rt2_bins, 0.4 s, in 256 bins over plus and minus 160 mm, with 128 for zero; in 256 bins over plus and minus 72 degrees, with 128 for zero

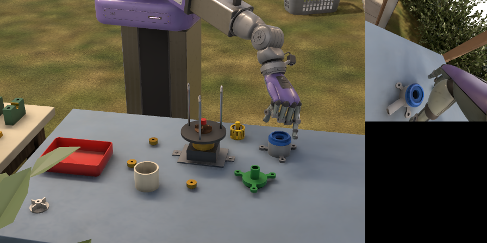R 479 587 877, 15 -15 -98, 65 76 -1, 65, tips 14 -10 122, 16 103 119, 6 36 87, -9 32 78, -18 32 70. Base. Camera 1735 777 1561, -83 -30 -47, -33 94 -2

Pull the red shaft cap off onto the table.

0 133 116 167 128 128 123 116 128 137 127 127 120 130 128 128 128 128 128 128 128 128 128 128 128 128
